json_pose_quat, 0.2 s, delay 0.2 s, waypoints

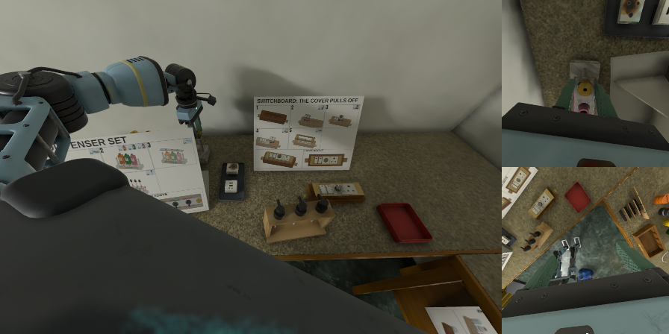R 438 -358 498, 0 0 -100, 0 -100 0, 110. L 544 461 151, -1 -1 -100, -97 -26 1, 37. Base. Head 25 50. Camera 141 32 585, 58 27 -77, 42 -91 0
{"right": {"position": [0.438, -0.358, 0.498], "rotation": [0.000, 1.000, -0.001, 0.001], "gripper": 0.110}, "left": {"position": [0.544, 0.461, 0.151], "rotation": [0.005, 0.792, -0.610, -0.001], "gripper": 0.037}, "base": [0.000, 0.000, 0.000], "head": [0.437, 0.874]}

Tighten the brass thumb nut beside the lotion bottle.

{"right": {"position": [0.438, -0.357, 0.498], "rotation": [0.000, 1.000, 0.000, 0.000]}, "left": {"rotation": [0.004, 0.928, -0.374, 0.000], "gripper": 0.000}}
